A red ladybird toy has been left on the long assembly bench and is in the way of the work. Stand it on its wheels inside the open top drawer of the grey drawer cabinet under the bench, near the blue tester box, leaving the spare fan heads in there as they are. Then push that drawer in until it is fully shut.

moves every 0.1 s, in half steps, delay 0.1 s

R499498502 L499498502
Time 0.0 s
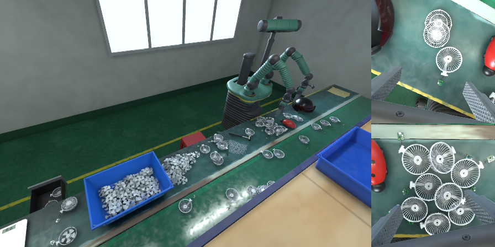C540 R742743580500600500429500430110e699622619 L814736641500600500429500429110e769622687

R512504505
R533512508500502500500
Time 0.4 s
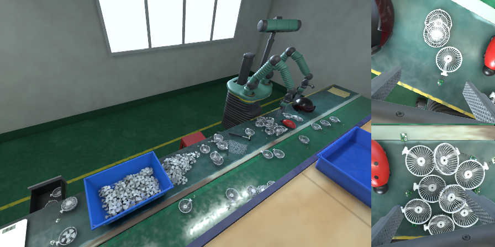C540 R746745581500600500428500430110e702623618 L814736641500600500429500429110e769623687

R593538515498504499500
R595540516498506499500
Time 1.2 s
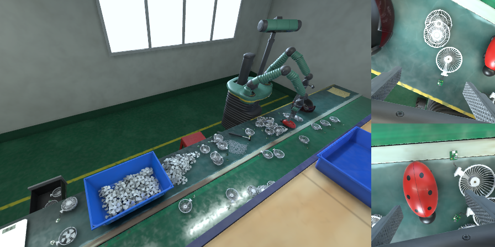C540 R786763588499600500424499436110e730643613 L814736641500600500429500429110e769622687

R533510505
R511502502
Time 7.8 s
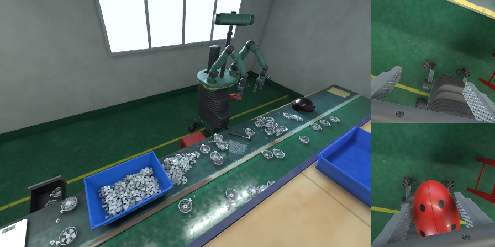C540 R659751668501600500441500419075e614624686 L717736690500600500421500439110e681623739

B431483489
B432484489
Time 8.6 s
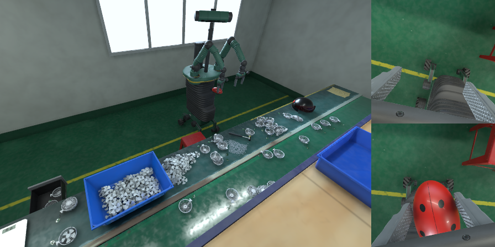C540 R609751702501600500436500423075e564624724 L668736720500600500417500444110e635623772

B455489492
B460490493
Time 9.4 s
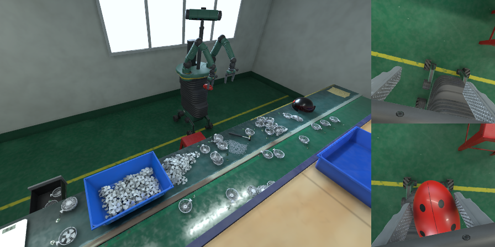C540 R584751721501600500433500425075e538624745 L643736737500600500415500447110e611623791

hold
B501496500
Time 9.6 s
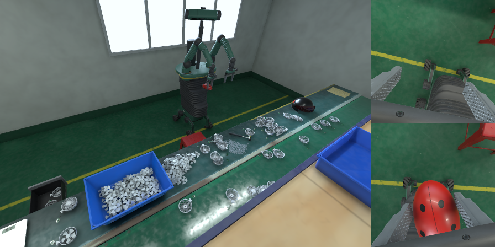C540 R583751722501600500433500426075e537624747 L642736738500600500415500447110e609623792

B502491500
B503484500
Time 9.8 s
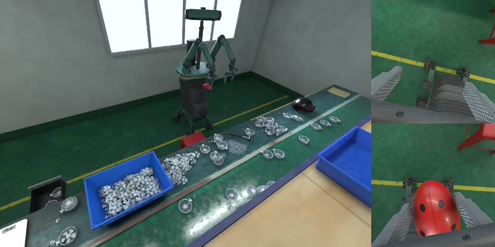C540 R583751722500600500433500426075e536624746 L643736738500600500415500447110e609623792

B504478500
B504473500
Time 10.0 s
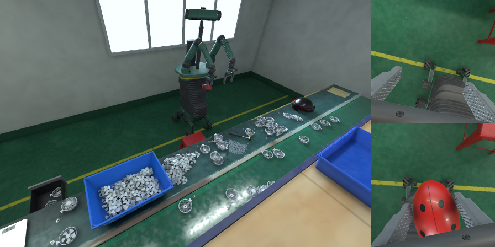C540 R580751719500600500433500426075e534624744 L640736735499600500415499447110e606623790

B505468500
B506463500
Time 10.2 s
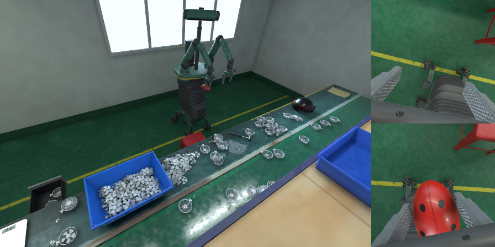C540 R575751715500600500433500426075e529624741 L634736731500600500415500447110e602622786

B507458500
B507453500
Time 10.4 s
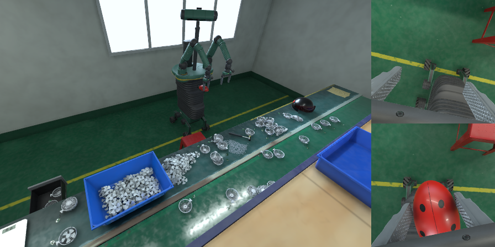C540 R568751709500600500433500426075e523624735 L628736725500600500415500447110e596622781

B508448500
B509444500
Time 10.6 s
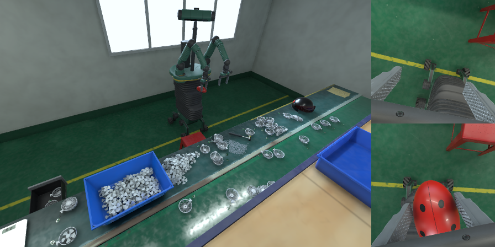C540 R560751702500600500433500426075e515624728 L620736718500600500415500447110e588622774

B510441500
B510438500
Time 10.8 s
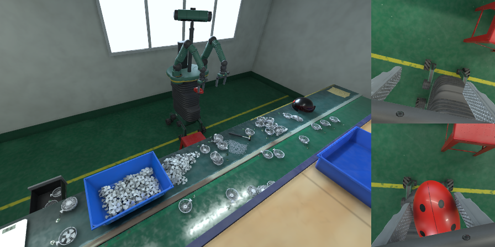C540 R550751694500600500433500426075e506624720 L610736710500600500415500447110e579622766

B511435499
B511433499
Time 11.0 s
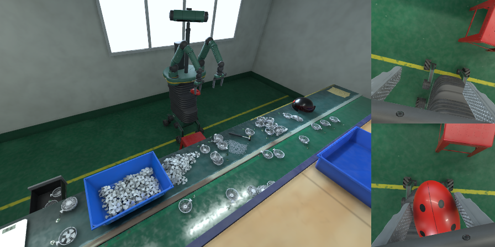C540 R540751684500600500433500426075e496624711 L600736700500600500415500447110e568622757

B511431500
B512429500
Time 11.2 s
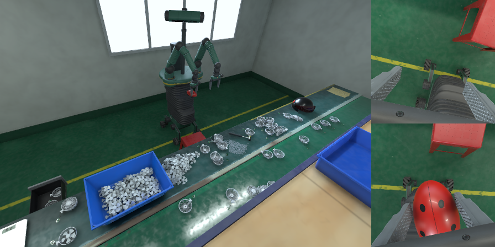C540 R529751674500600500433500426075e485624702 L588736690500600500415500447110e557622747

B512428500
B512427500
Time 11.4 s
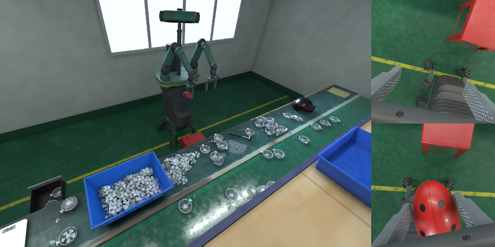C540 R517751664501600500433500426075e473624691 L576736680500600500415500447110e546623737

B512427500
B512428500
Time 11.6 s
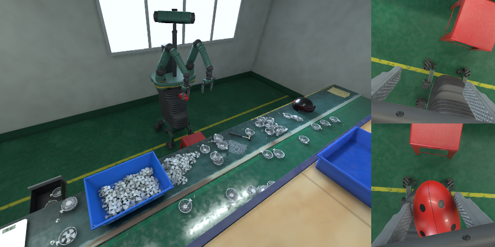C540 R504751653500600500433500426075e461624681 L564736669500600500415500447110e533623726

B511429500
B511431500
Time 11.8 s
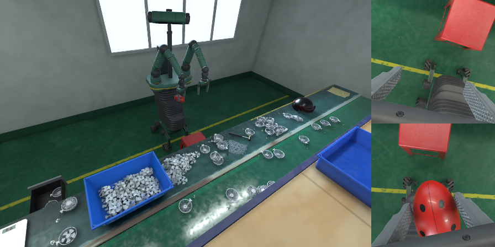C540 R492751642501600500433500426075e449624670 L552736658500600500415500447110e521623715

B511433500
B511435499
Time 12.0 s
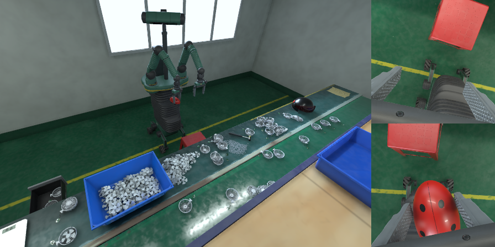C540 R484751635501600500433500426075e437624660 L543736651500600500415500447110e510623705

B510437499
B509440500
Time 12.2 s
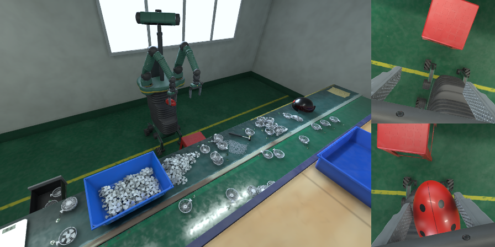C540 R470751623501600500433500426075e426624650 L530736639500600500415500447110e499623696

B509444500
B509448500
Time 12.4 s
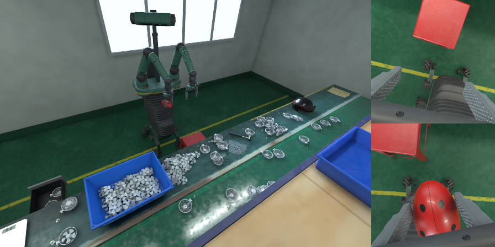C540 R460751614501600500433501426075e416624641 L520736630500600500415500447110e489623687

B508453500
B507458500
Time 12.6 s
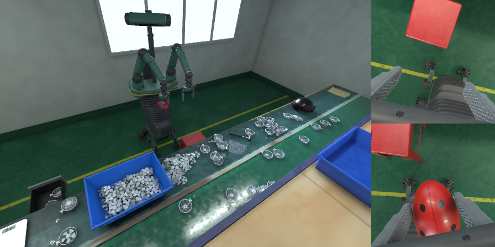C540 R451751606501600500433501426075e407624634 L511736622500600500415500447110e480622679

B506462500
B505467500
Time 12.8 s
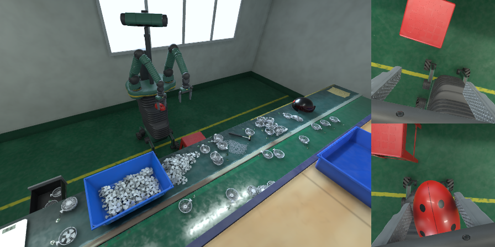C540 R444751600501600500433501426075e400624627 L504736616500600500415500447110e473623673

B504473500
B503479500
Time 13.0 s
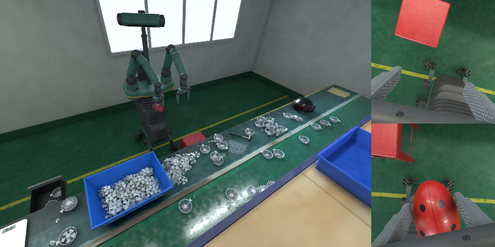C540 R439751596501600500433501426075e394624622 L499736612500600500415500447110e467623668

B503484500
B502490500
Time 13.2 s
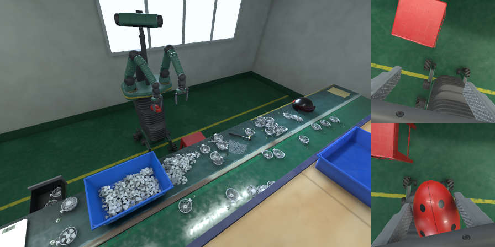C540 R436751593501600500433501426075e391624619 L495736609500600500415500447110e463623665

B501495500
B500497500
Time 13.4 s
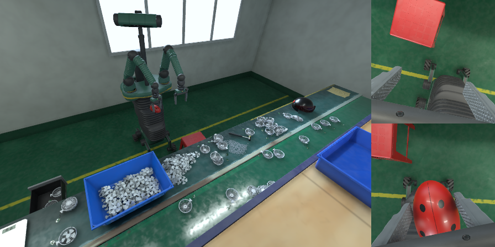C540 R435751592501600500433501426075e389624617 L494736608500600500415500447110e461623663

B501493500
B502487500
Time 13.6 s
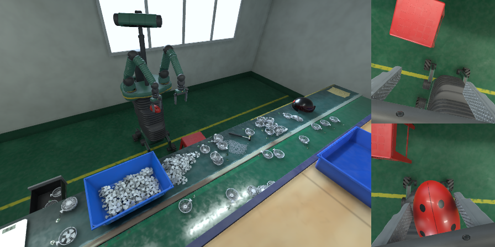C540 R435751592501600500433500426075e388624617 L494736608500600500415500447110e461623662

B503480500
B504474500
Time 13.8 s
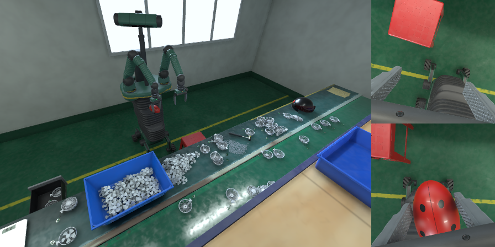C540 R433751590500600499433500426075e386624615 L493736606499600500415499447110e459622661

B505469500
B506464500
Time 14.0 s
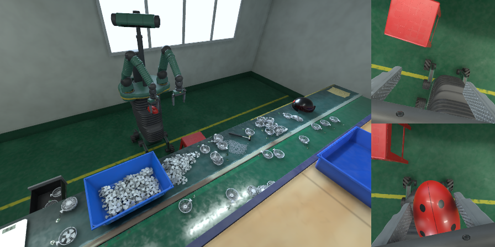C540 R428751586500600500433500426075e382624612 L488736602500600500415500447110e455623657

B507459500
B508455500
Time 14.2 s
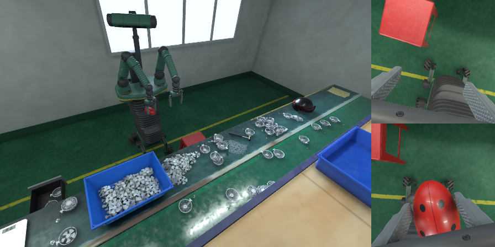C540 R421751580501600500433500426075e376624606 L481736596500600500415500447110e449622652

B508450500
B509446500
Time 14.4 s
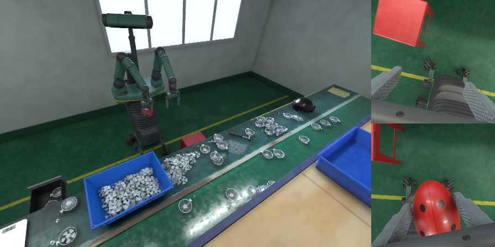C540 R415751575500600500433500426075e369624600 L475736591500600500415500447110e441622645

B509442501
B510439501
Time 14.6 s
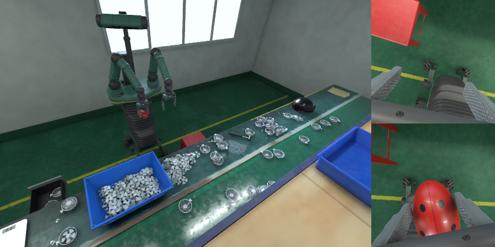C540 R404751565500600500433500426075e360624592 L464736581500600500415500447110e432623638

B510435500
B511433500
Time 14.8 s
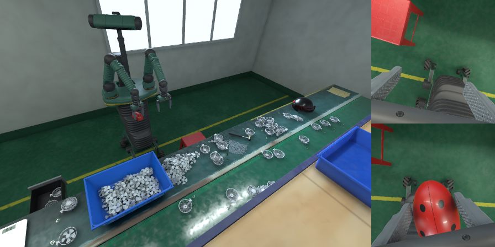C540 R394751556500600500433500426075e350624583 L453736572500600500415500447110e422623629

B511431500
B512430500
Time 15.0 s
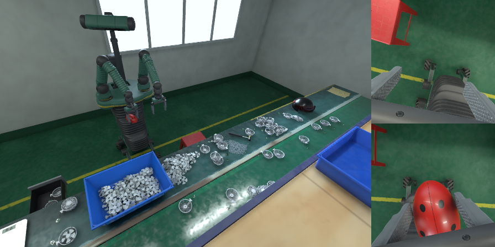C540 R382751546501600500433500426075e338624573 L442736562500600500415500447110e411623619

B512428500
B512427500
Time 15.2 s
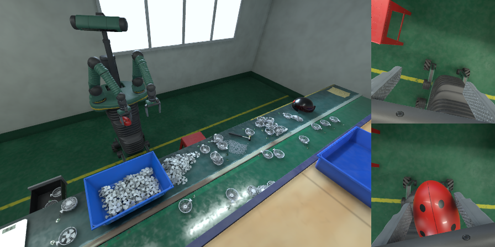C540 R370751536501600500433500426075e327624563 L430736552500600500415500447110e399623609

B511427500
B511428500
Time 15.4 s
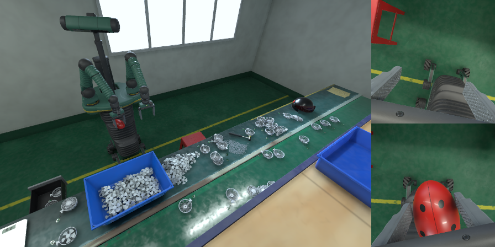C540 R358751525500600500433500426075e315624552 L418736541500600500415500447110e387623598

B512429500
B512430500
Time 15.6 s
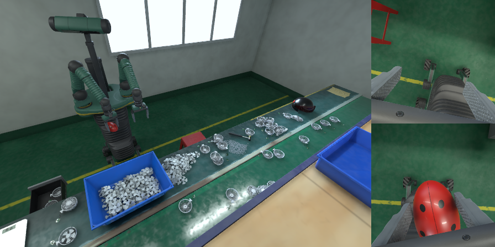C540 R346751514501600500433500426075e303624542 L406736530500600500415500447110e375623588

B511432501
B510434501
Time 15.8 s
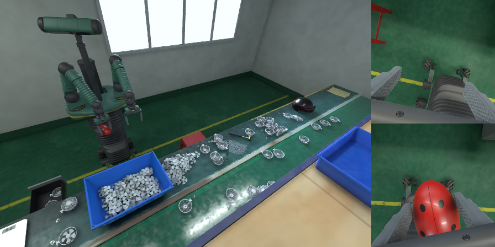C540 R337751507501600500433500426075e291624532 L397736523500600500415500447110e363622577

B510436500
B510439500
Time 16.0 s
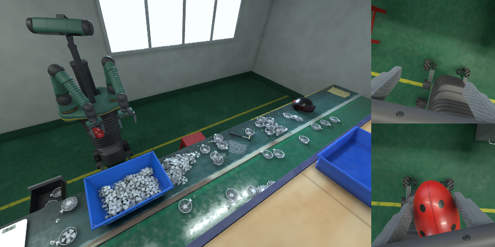C540 R324751495501600500433500426075e280624522 L383736511500600500415500447110e352623568

B510443500
B509447500
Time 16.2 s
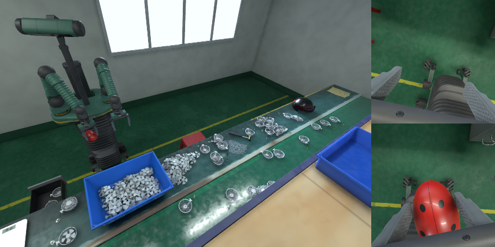C540 R313751486501600500433500426075e270624513 L373736502500600500415500447110e342622559

B508452500
B507456500
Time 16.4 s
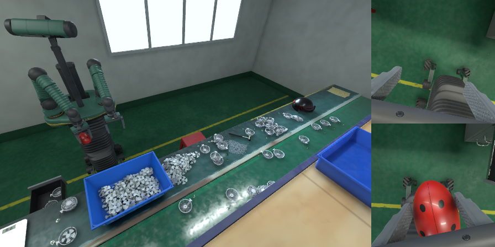C540 R305751478501600500433501426075e261624505 L364736494500600500415500447110e333623551

B506461500
B505466500
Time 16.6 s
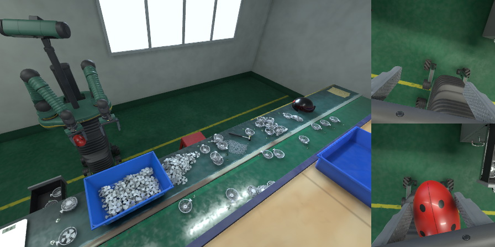C540 R298751472501600500433501426075e253624498 L357736488500600500415500447110e326623544

B505471500
B504476500
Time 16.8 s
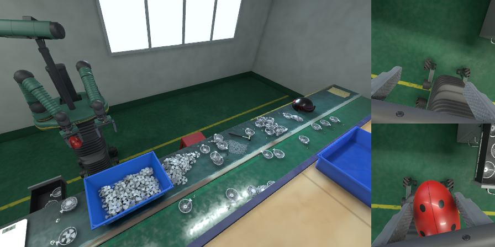C540 R292751467501600500433501426075e247624493 L352736483500600500415500447110e320623539

B503482500
B502489500
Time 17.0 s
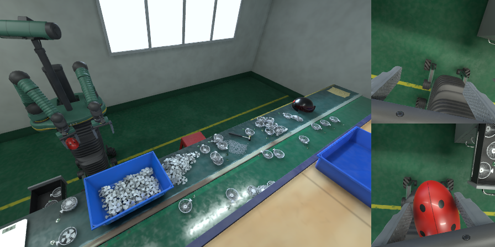C540 R288751464501600500433501426075e243624490 L348736480500600500415500447110e316622535

B501495500
hold
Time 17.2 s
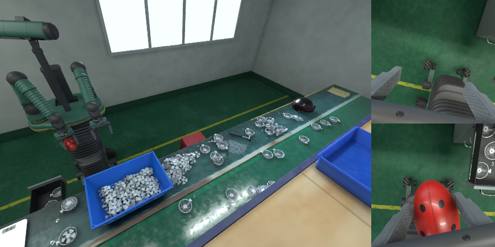C540 R287751462501600500433501426075e241624488 L346736478500600500415500447110e314623533

hold
hold
